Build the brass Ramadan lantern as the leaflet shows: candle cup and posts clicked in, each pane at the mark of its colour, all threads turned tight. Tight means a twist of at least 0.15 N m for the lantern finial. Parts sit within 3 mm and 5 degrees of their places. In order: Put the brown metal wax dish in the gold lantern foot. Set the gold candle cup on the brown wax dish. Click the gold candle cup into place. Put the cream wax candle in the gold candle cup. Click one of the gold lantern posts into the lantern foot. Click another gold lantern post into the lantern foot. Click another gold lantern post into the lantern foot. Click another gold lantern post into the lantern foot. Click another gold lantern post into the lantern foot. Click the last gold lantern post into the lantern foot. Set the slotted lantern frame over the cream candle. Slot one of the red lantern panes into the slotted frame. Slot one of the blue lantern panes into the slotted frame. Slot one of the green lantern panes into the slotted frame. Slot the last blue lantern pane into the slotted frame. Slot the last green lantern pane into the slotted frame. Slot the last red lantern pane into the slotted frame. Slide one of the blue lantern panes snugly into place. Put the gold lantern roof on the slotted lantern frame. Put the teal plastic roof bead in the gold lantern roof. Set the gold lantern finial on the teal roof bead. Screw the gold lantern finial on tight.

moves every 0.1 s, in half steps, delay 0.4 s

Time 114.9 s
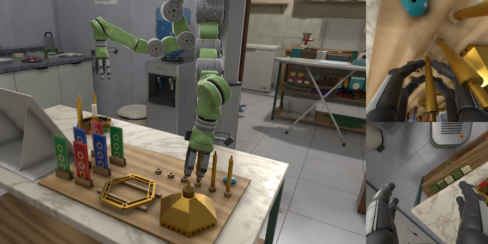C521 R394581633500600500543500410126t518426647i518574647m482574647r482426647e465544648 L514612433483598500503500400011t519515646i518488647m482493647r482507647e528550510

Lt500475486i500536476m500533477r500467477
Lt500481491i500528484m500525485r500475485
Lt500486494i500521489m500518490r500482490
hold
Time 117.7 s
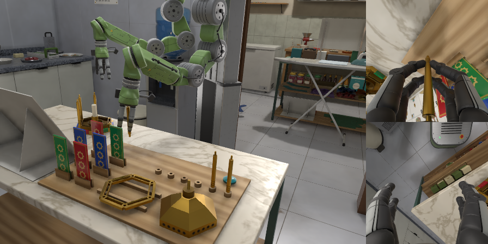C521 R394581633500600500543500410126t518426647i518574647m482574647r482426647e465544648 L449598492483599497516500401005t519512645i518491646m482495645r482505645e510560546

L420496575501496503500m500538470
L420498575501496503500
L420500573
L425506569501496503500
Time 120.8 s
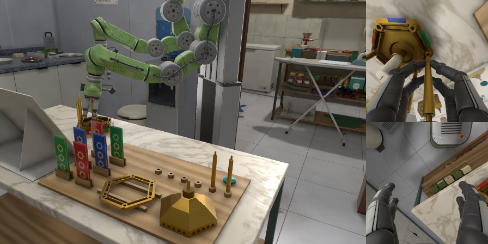C521 R394581633500600500543500410126t518426647i518574647m482574647r482426647e465544649 L407605529480598496523501403006t519512646i518491646m482495645r482505645e492562553

L502512501
L502504501
hold
hold
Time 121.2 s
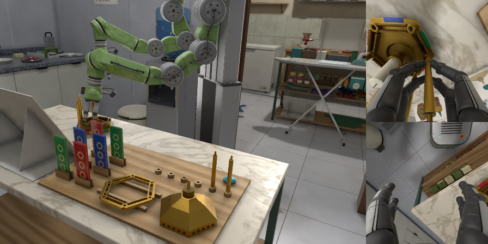C521 R394581633500600500543500410126t518426647i518574647m482574647r482426647e465544649 L407609529480598496523501403006t519512646i518491646m482495645r482505645e492563553

L504508500
L504518500
L506522500t499484493i499523488m500521489r500479489
L506526500t499481490i499527485m500525485r500475485
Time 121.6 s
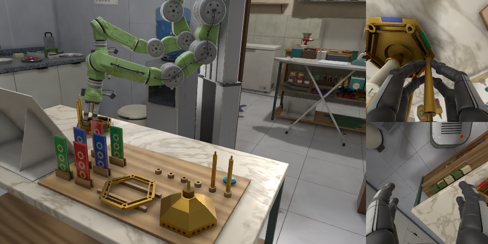C521 R394581633500600500543500410126t518426647i518574647m482574647r482426647e465544649 L407610529480598496523501403006t519512646i518491646m482495645r482505645e492563553

L506526500t500478488i499531481m500529481r500471481
Lt500475486i500535477m500532477r500468477
Lt500473485i500538474m500536474r500464474
Lt500470482i500541470m500539470r500462470
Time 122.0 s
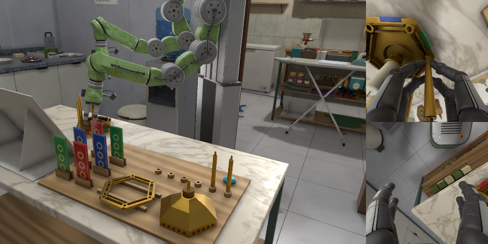C521 R395581633500600500543500410126t518426647i518574647m482574647r482426647e465544648 L407611529480598496523500403005t518512645i518491645m482495645r482505645e492563553

L506520500
L504506500m500538470
L504492502
L502490501502500501500
L504490502t500473484i500539472m500536473r500464473
Lt500475486i500535476m500532477r500467477
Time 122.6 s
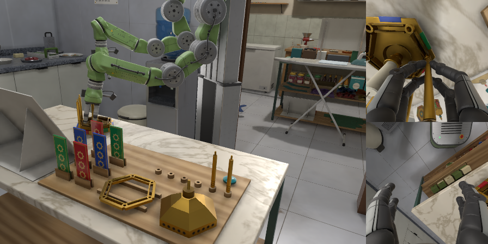C521 R395581633500600500543500410126t518426647i518574647m482574647r482426647e465545648 L407611529480598496523500403004t518511645i518492645m482496645r482505645e492563553

Li500537475m500533476r500466476
Lt500479489i500531481m500528482r500472482
Lt500492497i500511495m500511495r500490495
L503490499t500501500i500499500m500499500r500501500
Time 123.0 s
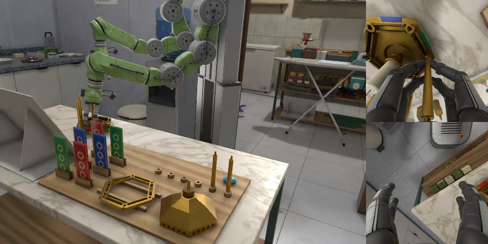C521 R394581633500600500543500410126t518426647i518574647m482574647r482426647e466544649 L407610529481598497523501403004t519512645i518491646m482496645r482505645e492563553

hold
Lt500501499i500499499m500499499r500501499
L502498501t500502499i500499499m500499499r500501499
L502496501t500506500i500493500m500493500r500507500
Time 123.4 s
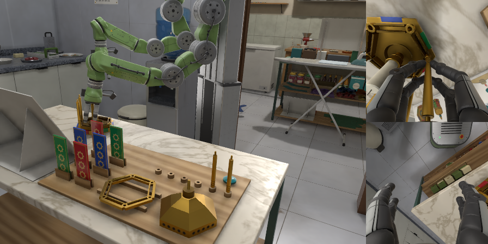C521 R394581633500600500543500410126t518426647i518574647m482574647r482426647e466544649 L407610529480598497523501403007t519513646i518490646m482494645r482506645e493563553

L502474501t500508501i500491500m500488501r500511501
L502446501t500505501r500510501
L502416501t500501501m500493501r500507501
L504396500i500499501
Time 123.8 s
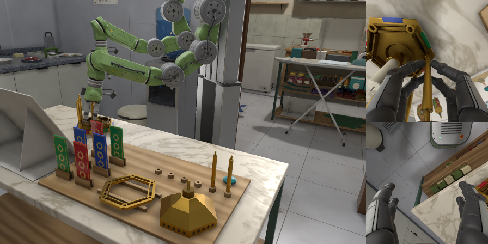C521 R394581633500600500543500410126t518426647i518574647m482574647r482426647e465544649 L407609529480598496523501403013t519516645i518487646m482491645r482509645e492563553

L509388495m500498501r500502501
L518394488501502498500
L540420465
L566452443501504498500
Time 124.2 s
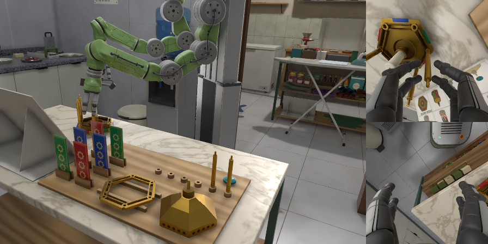C521 R394581633500600500543500410126t518426647i518574647m482574647r482426647e465544649 L407593529480598496523501403025t519521646i518480646m482481646r482519646e490558552

L583480428501504498500
L588492426499504497500
L589500424499504497500
L589502424499504497500
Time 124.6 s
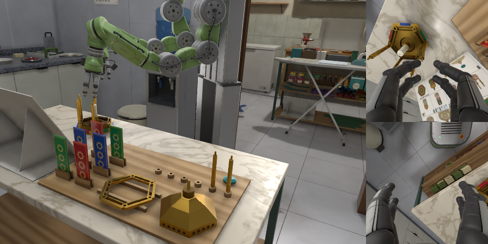C521 R394581633500600500543500410126t518426647i518574647m482574647r482426647e465544649 L415577523480598497522501402025t519520646i518480647m482480647r482520647e492551549

L589502424499504497500
L589502424499504497500
L591502425499504497500
L592502423499504497500
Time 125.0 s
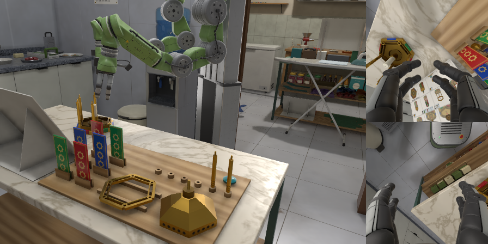C521 R394581633500600500543500410126t518426647i518574647m482574647r482426647e465544648 L432576507480598497519501402024t519520646i518480647m482480647r482520647e502551546

L589500424499504497500
L589500424499504497500
L589500424499504497500
L588502426499504497500
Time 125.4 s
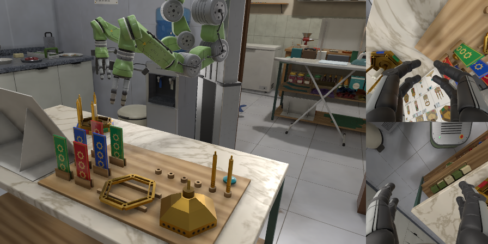C521 R394581633500600500543500410126t518426647i518574647m482574647r482426647e465544649 L451576492480598498516501401024t519520646i518480647m482480647r482520647e510549543

L588500426498504499500
L588500426498504499500
L588500426499504497500
L588500428499504497500
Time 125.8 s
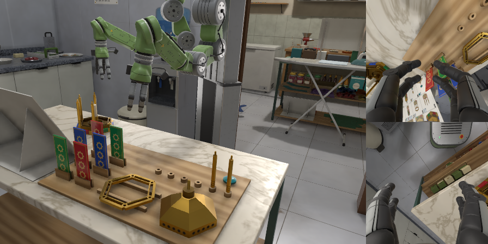C521 R394581633500600500543500410126t518426647i518574647m482574647r482426647e465544649 L469576476481598499513501401024t519520646i518480647m482480647r482520647e515546538

L588498426498504499500
L588498426498504499500
L588500426498504499500
L588500428
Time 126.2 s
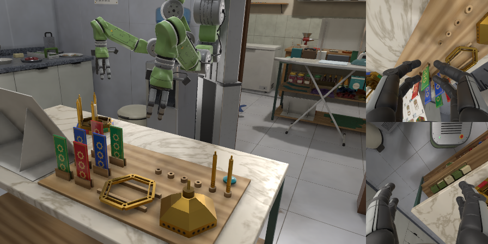C521 R394581633500600500543500410126t518426647i518574647m482574647r482426647e465544649 L487576460481598499509501400024t519520646i518480647m482480647r482520647e520543529

L588498428496504498500
L588498428497504497500
Re498502499 L582506430499504497500e532458444
L575514438498502499500e529470449
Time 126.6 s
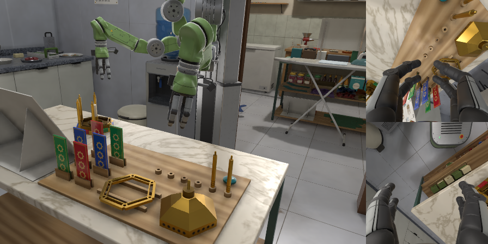C521 R394581633500600500543500410126t518426647i518574647m482574647r482426647e465544649 L505577444481598500506501400024t519520646i518480647m482480647r482520647e525538517

L548526461
L521534485496500498500
L503526497
L501516503
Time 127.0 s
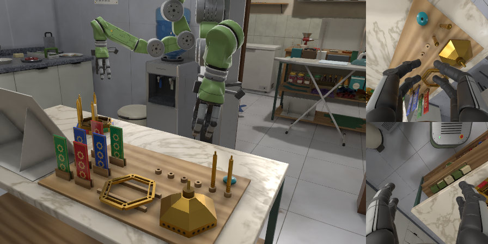C521 R395581633500600500543500410126t518426647i518574647m482574647r482426647e465545648 L522578429482598501503502400024t519520646i518480647m482480647r482520647e532531505

hold
hold
hold
hold
